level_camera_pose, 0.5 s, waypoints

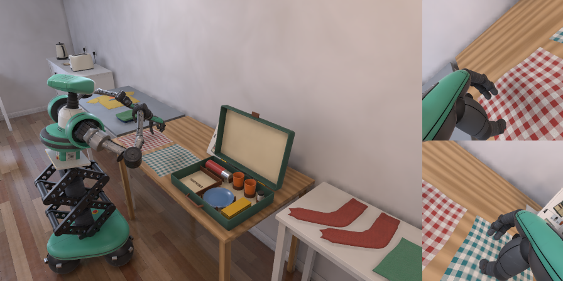R -364 810 1676, -5 100 6, 78 1 63, 44, tips 15 18 124, 24 76 125, 6 77 126, -10 40 66, -21 40 60. L -531 834 1914, 4 100 -8, -87 -1 -49, 44, tips 15 -17 124, 24 -76 125, 6 -77 125, -10 -40 66, -21 -39 60. Base. Camera 973, 0 47 88, 100 1 0
R409702669495600506578501563044t500500500i500500500m500500500r500500500l500500500 L367709729504600492413499451044t500500500i500500500m500500500r500500500l500500500 B500500500

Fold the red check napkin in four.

R397727694501600501577499563044r500500501 L360727739501600499422500438043i500500499m500500499
